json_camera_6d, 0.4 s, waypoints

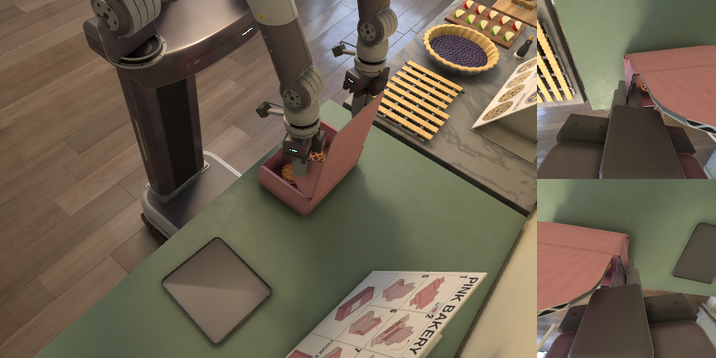R 72 -24 895, 6 62 78, -37 74 -56, 7. L 225 -167 1011, 0 67 74, -84 40 -37, 7. Base. Camera 876, 7 -58 -81
{"right": {"position": [0.072, -0.024, 0.895], "rotation": [0.927, 0.259, -0.270, -0.370, 0.742, -0.559], "gripper": 0.007}, "left": {"position": [0.225, -0.167, 1.011], "rotation": [0.546, 0.621, -0.563, -0.838, 0.404, -0.366], "gripper": 0.007}, "base": [0.000, 0.000, 0.000]}

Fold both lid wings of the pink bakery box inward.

{"right": {"position": [0.070, -0.007, 0.882], "rotation": [0.990, -0.141, 0.022, 0.128, 0.814, -0.567], "gripper": 0.024}, "left": {"position": [0.245, -0.171, 1.015], "rotation": [0.077, 0.729, -0.680, -0.995, 0.010, -0.102], "gripper": 0.020}, "base": [0.000, 0.000, 0.000]}
